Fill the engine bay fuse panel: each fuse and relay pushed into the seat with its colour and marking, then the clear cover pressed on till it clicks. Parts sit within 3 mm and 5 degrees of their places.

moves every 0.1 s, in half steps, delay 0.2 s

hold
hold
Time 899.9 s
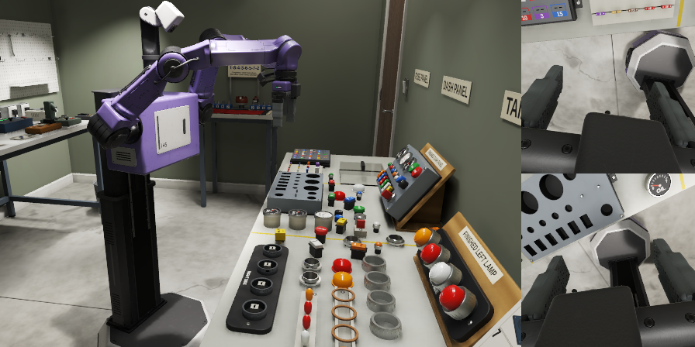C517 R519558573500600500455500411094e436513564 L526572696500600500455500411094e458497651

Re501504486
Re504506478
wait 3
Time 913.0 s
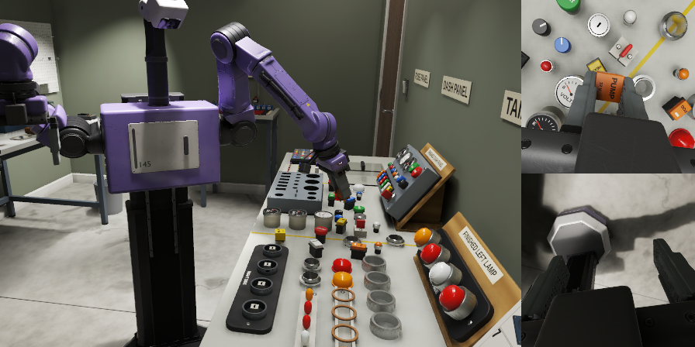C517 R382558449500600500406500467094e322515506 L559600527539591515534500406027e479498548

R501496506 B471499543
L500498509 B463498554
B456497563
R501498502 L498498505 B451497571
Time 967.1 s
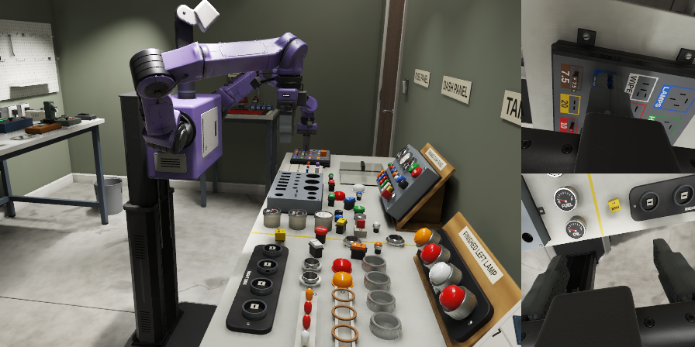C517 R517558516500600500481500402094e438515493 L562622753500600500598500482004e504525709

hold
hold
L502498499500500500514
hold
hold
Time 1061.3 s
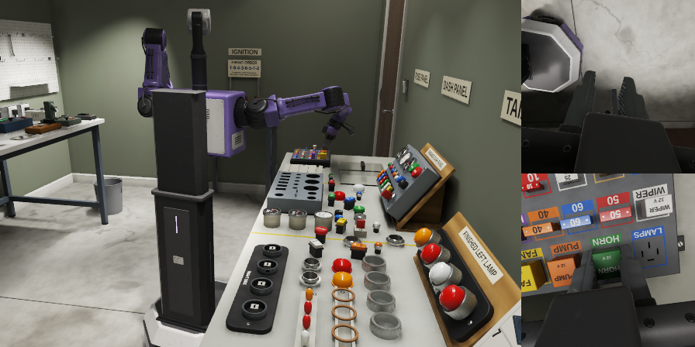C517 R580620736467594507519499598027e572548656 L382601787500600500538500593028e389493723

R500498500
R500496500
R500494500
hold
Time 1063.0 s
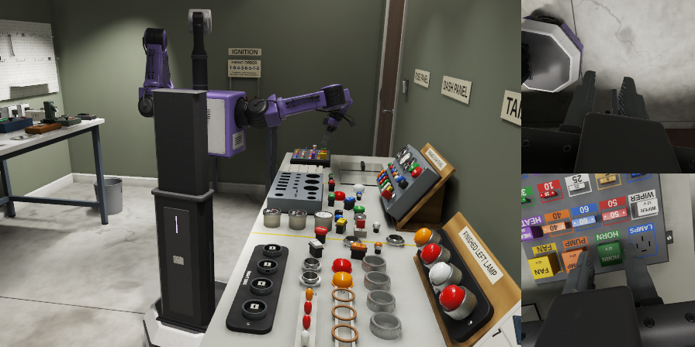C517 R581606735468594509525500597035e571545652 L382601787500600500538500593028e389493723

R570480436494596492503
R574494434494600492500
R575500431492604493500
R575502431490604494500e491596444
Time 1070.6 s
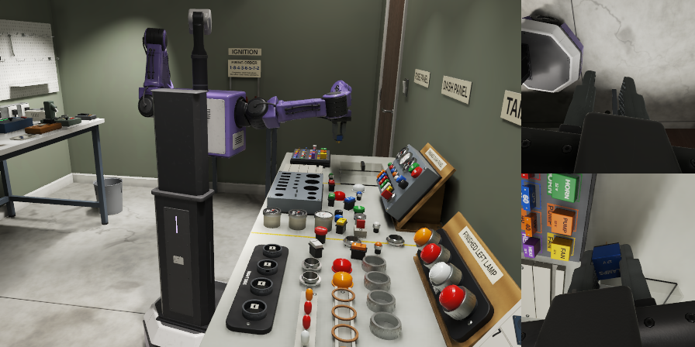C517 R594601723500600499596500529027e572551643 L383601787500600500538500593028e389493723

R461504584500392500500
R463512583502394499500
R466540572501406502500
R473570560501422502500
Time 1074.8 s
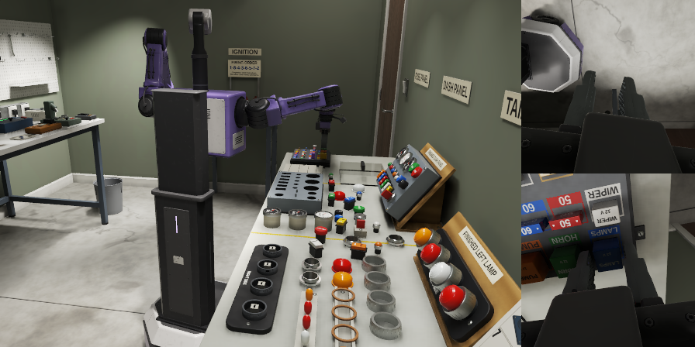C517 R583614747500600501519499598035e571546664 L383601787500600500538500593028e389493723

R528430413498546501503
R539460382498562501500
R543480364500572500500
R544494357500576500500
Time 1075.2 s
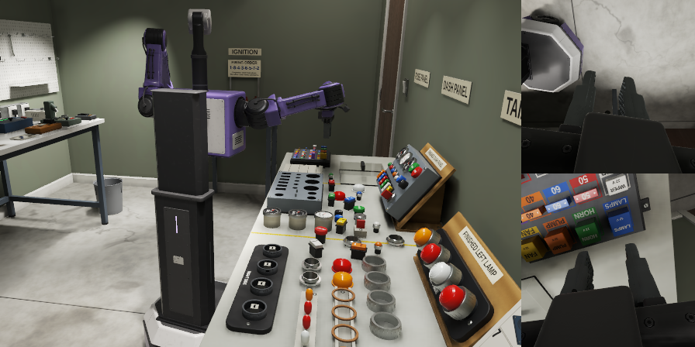C517 R586602736500600500538499592038e572546653 L382601788500600500538500593028e389493723

R544500357500578500500
R544504357498580501500
R545504354498580501503
R547504353498580501500
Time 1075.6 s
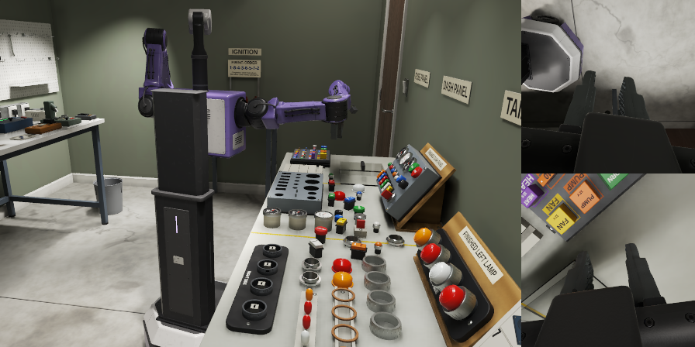C517 R593600717501600501568499573038e571555638 L383601787500600500538500593028e389493723

R549504352498580501500
R548504350498580501500
R548502350498580501503e450538422
R548502350498580501500e448510419
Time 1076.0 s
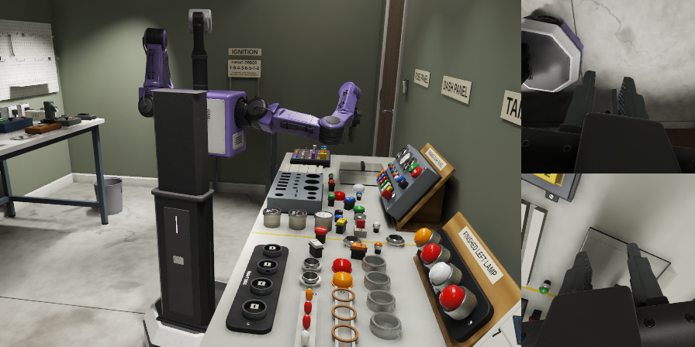C517 R601601692500600501594499534041e565576622 L383601787500600500538500593028e389493723

R548502355496578500500e454486425
R538508380496564500500e459490440
R528514413497546499500e470496460
R516514449497528499500e481502476
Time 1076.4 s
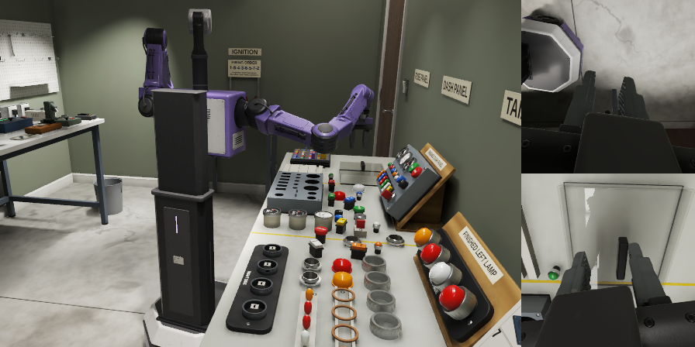C517 R607601673500600501600500498044e559578613 L383601787500600500538500593028e389493723

hold
R503504489
hold
hold
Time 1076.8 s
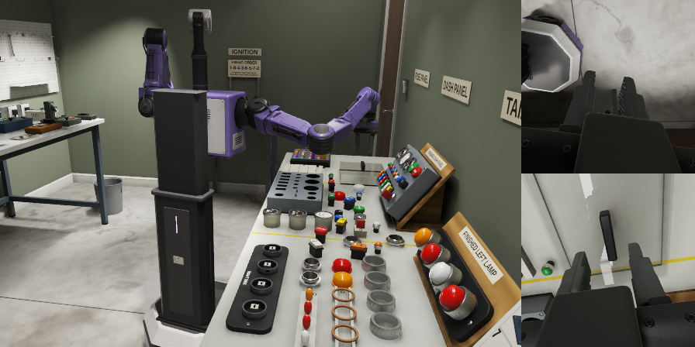C517 R610603664500600500598500482044e555577608 L383601787500600500538500593028e389493723

hold
R500520500500500500494
R500540500500500500488
R499560498
R499570498
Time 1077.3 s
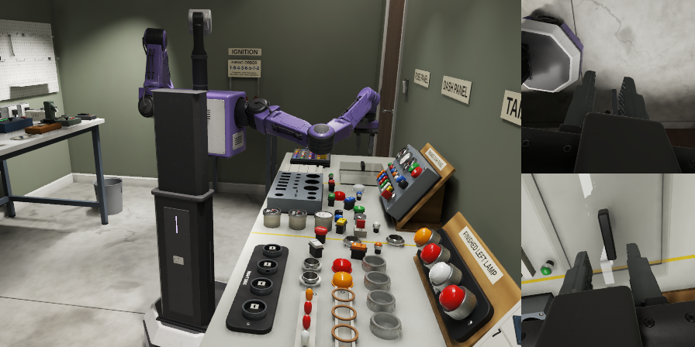C517 R610605664500600500598500482032e554578607 L383601787500600500538500593028e389493723

R499566498
R500556500
R500536500
hold
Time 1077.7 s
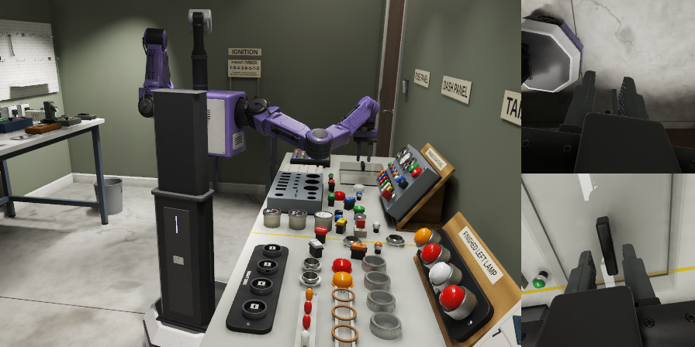C517 R610615664500600500598500482032e552583607 L383601787500600500538500593028e389493723

R500508500
hold
hold
hold
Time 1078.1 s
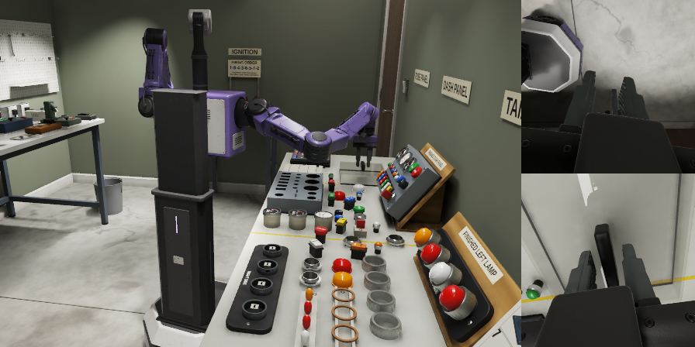C517 R610618664500600500598500482032e552584607 L383601787500600500538500593028e389493723

R500500500500500500468
hold
hold
hold
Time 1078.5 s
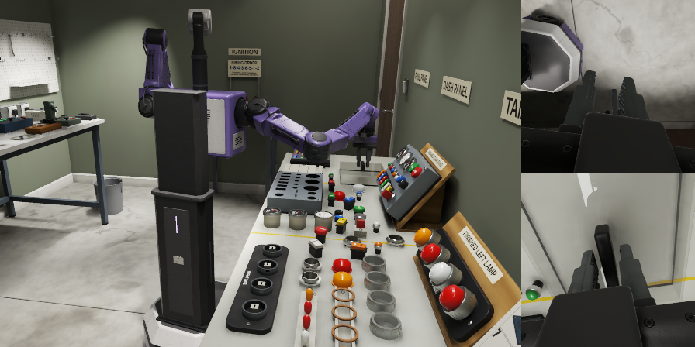C517 R610618664500600500598500482013e552584607 L383601787500600500538500593028e389493723

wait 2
R500494500
R500474500e504494503
R498448501e508484503
R498418501
R494398506
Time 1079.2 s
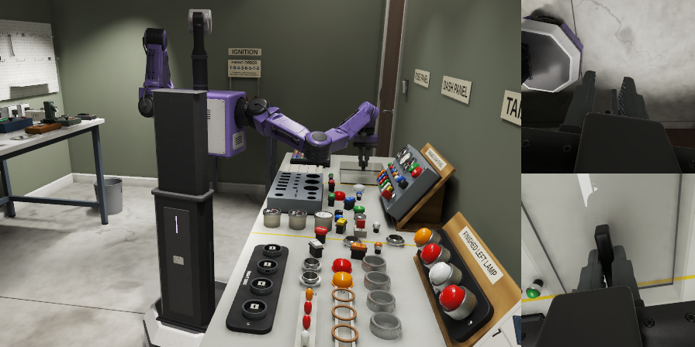C517 R610617664500600500598500482013e552584607 L383601787500600500538500593028e389493723

R484392525
R469400548
R451428578
R436456602
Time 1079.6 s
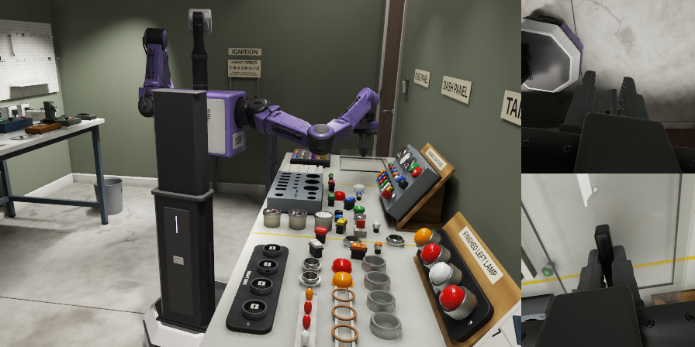C517 R609602665500600500598500482013e555578607 L383601787500600500538500593028e389493723

R426480616
R420492622
R418498623
R418500623
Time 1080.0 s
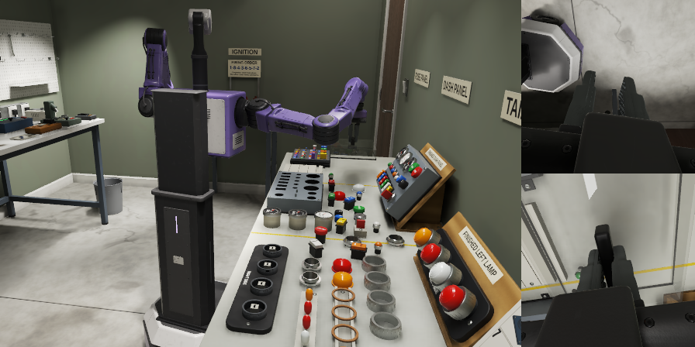C517 R598595683500600499598500482013e561568613 L383601787500600500538500593028e389493723

R419500624
R419498624
R419498624
R419500624
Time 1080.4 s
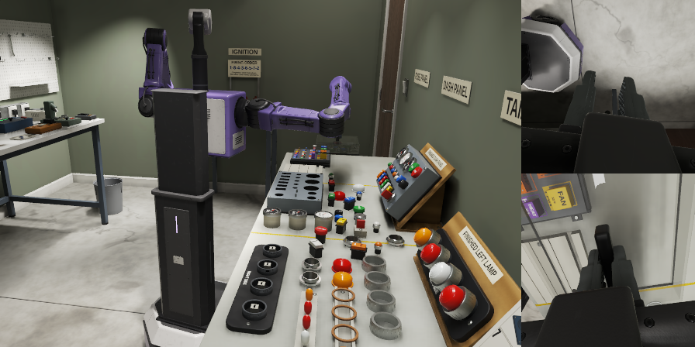C517 R585595702500600499598500482013e567563624 L383601787500600500538500593028e389493723

R420502623
R421508621502502499500
R432530606
R444556586
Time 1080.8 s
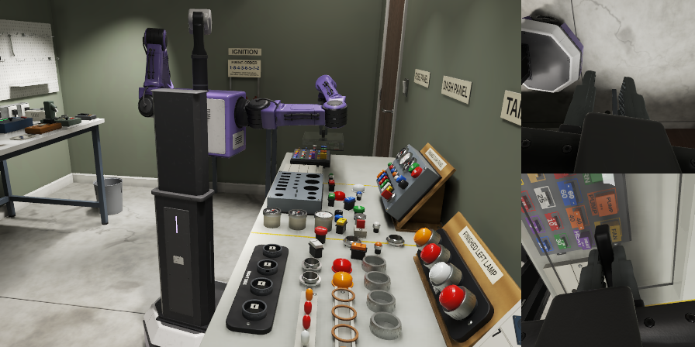C517 R573595721500600499598500482013e572558640 L383601787500600500538500593028e389493723

R465568557
R480566531
R493546513
hold
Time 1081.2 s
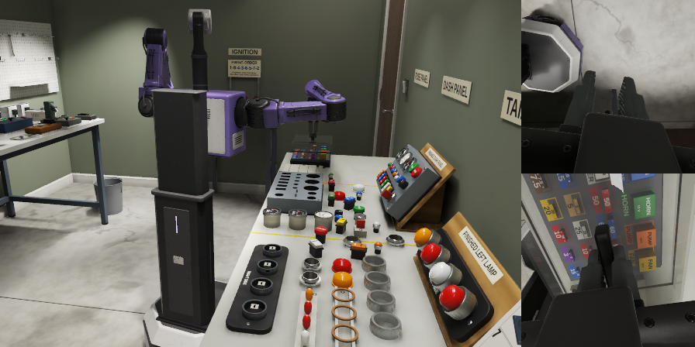C517 R565604732500600499598499481013e573557649 L383601788500600500538500593028e389493723

hold
hold
hold
R500506500
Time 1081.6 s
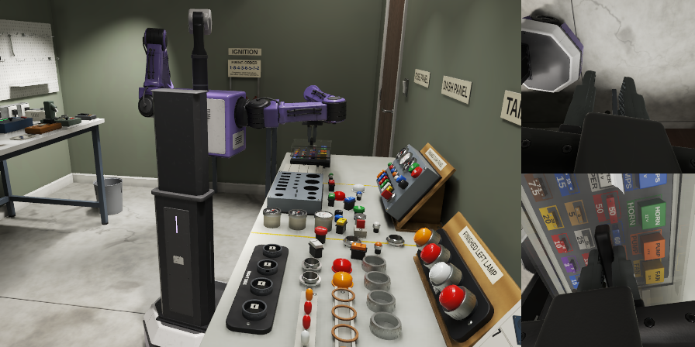C517 R565608733500600500598500481013e573557650 L383601787500600500538500593028e389493723

R500512500
R500516500
R500518500
R500520500
R500522500
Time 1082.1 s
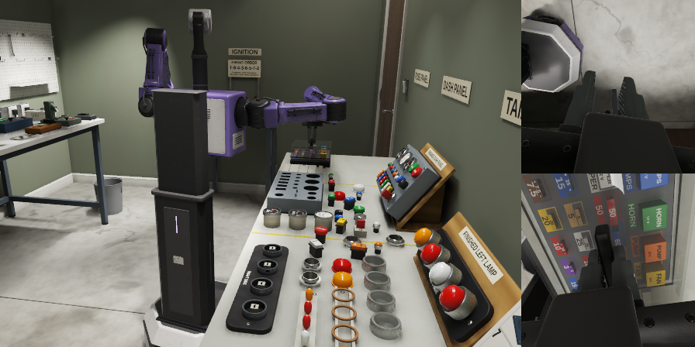C517 R565609733500600500598500481013e573557650 L383601787500600500538500593028e389493723

R500524500
R500524500
R500528500500500500500
R501536502
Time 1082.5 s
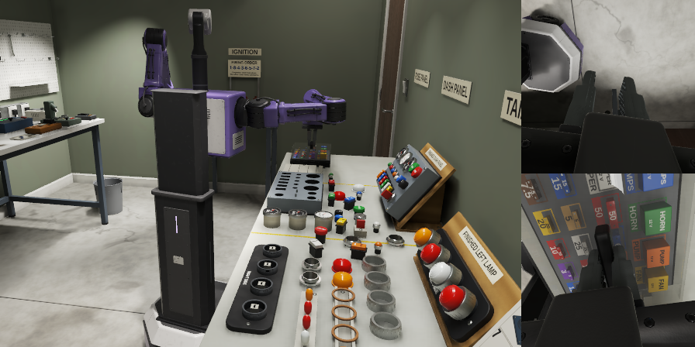C517 R565612733500600500598500481013e573558650 L382601787500600500538500593028e389493723

hold
R501532502
R501516502
R501500502
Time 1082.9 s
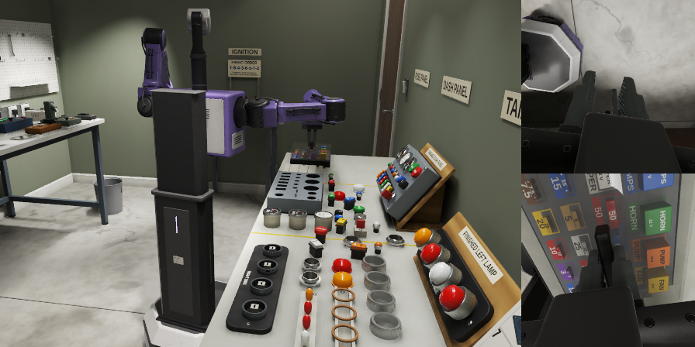C517 R565612733501600500598499481014e573558650 L382601787500600500538499593028e389493723

R501496502
hold
hold
hold
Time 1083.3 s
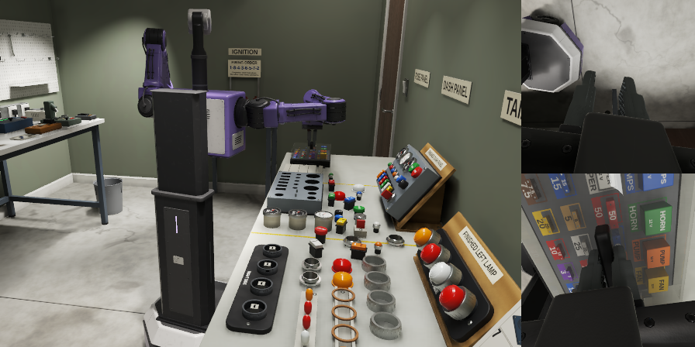C517 R565612733501600500598499481013e573558649 L382601787500600500538500593028e389493723

hold
R499494503
R499492503
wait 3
R499496503500500500531
R501498502
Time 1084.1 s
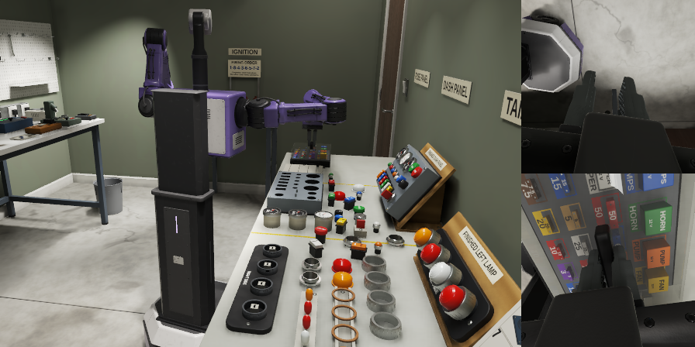C517 R565612733500600500598500481013e573558649 L383601787500600500538500593028e389493723

hold
R500498500
R500482500
R499458498500500500504
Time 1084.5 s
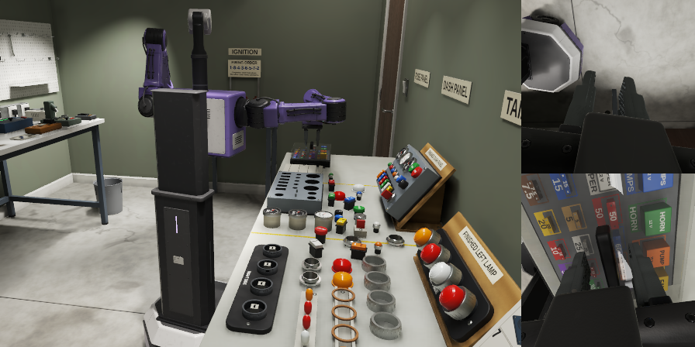C517 R565612733500600500598500481044e573558649 L382601787500600500538500593028e389493723

R495426496
R491400491500500500515
R483388482
R479388473498500501507
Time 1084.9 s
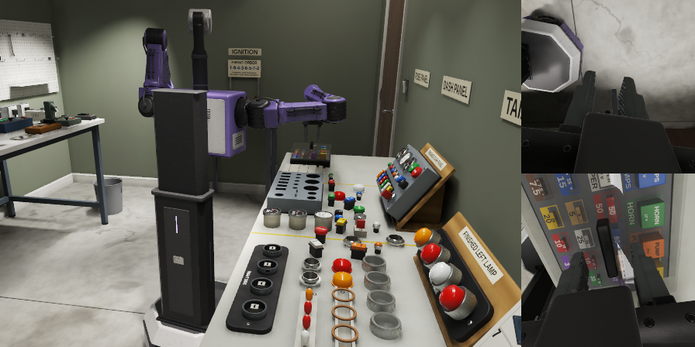C517 R565603733500600500598500481063e573556649 L383601787500600500538500593028e389493723

R477406469
R480428475
R486458482
R494478492500500500500
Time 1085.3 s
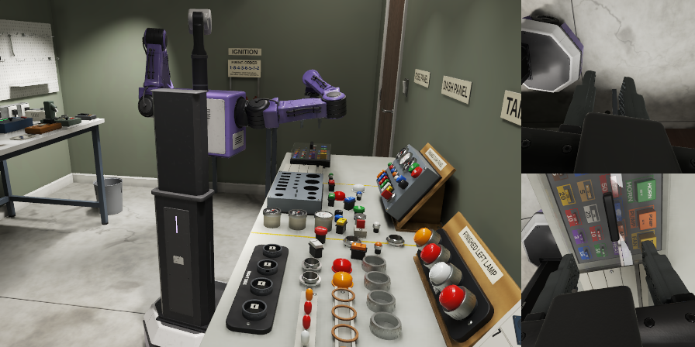C517 R562588729500600500598500481070e573553648 L383601787500600500538500593028e389493723

hold
hold
hold
hold
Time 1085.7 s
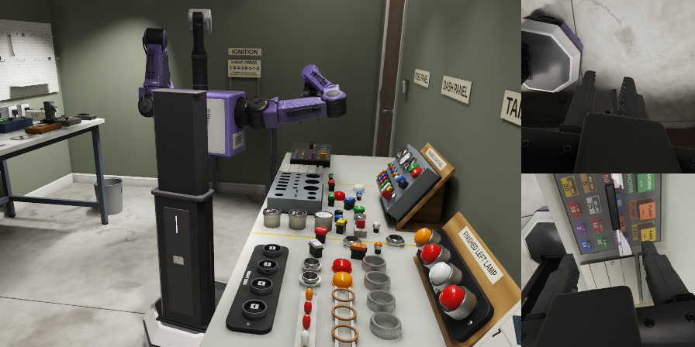C517 R561584727500600500598500481070e572551647 L383601787500600500538500593028e389493723

hold
hold
hold
hold
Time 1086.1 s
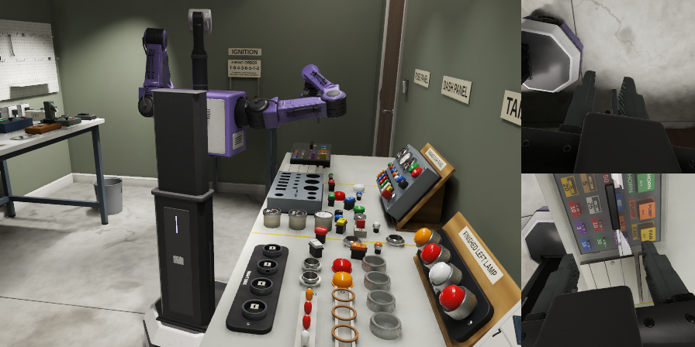C517 R561584727500600500598500481070e572551647 L383601787500600500538500593028e389493723

hold
hold
